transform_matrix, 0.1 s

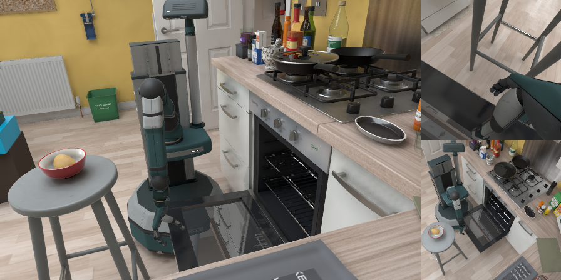R 480 -80 366, 29 54 -79, 0 -82 -57, 86, tips 15 -4 124, 21 97 125, 4 98 126. Camera 1439 -146 1255, -87 23 -44, 28 96 -5
matrix: 0.958 0.001 0.286 0.480 -0.161 -0.825 0.542 -0.080 0.236 -0.566 -0.790 0.366; gripper: 0.086; thumb: 0.015 -0.004 0.124; index: 0.021 0.097 0.125; middle: 0.004 0.098 0.126

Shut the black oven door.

matrix: 0.957 0.000 0.290 0.480 -0.164 -0.825 0.540 -0.075 0.240 -0.565 -0.790 0.333; middle: 0.004 0.097 0.126
